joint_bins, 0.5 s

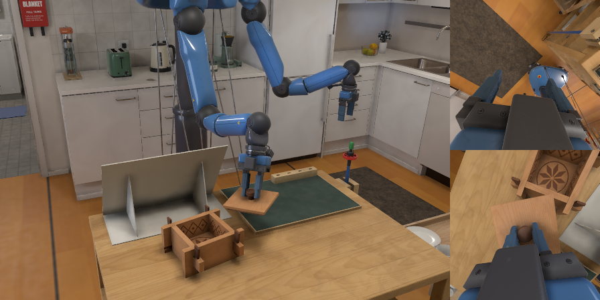R joints 20 15 94 -17 -93 56, 527 -448 162, 15 -37 -92, -97 -21 -8, 31. L joints 26 18 98 0 -115 -26, 483 414 187, 0 0 -100, 0 -100 0, 94. Torso joints 835. Base. Camera 1162 -1428 809, -55 73 -39, 80 60 1

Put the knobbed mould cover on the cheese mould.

168 151 94 113 125 164 0 128 128 128 128 128 128 255 128 128 128 128
